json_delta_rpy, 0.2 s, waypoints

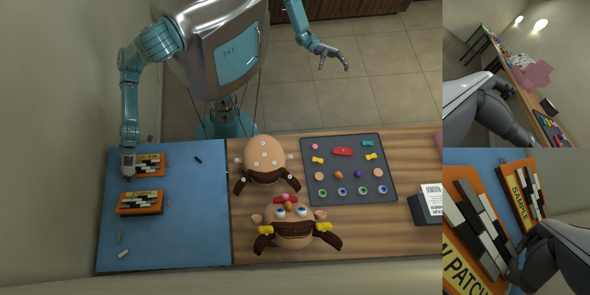R 86 -588 15, -27 -35 -90, 82 -57 -2, 2, tips 18 34 107, 18 58 107, 7 45 65. L 302 411 79, 77 -63 0, -63 -77 2, 96, tips 15 12 123, 21 -106 124, 4 -106 125. Base. Camera 648 -445 1114, -33 20 -92, 63 77 -6

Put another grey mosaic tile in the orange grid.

{"right": {"position": {"x": -0.2, "y": -0.1, "z": -0.7}, "rotation": {"roll": 0.1, "pitch": 0.0, "yaw": 0.0}, "grip": 0.04, "thumb": {"thumb_x": 0.0, "thumb_y": -1.0, "thumb_z": 0.0}, "index": {"index_x": 0.0, "index_y": 1.5, "index_z": 0.0}, "middle": {"middle_x": 0.0, "middle_y": 0.0, "middle_z": 0.1}}, "left": {"position": {"x": 0.0, "y": -0.1, "z": 0.1}}, "base": {"forward": -0.1, "left": -0.1, "turn_left": 0.0}}
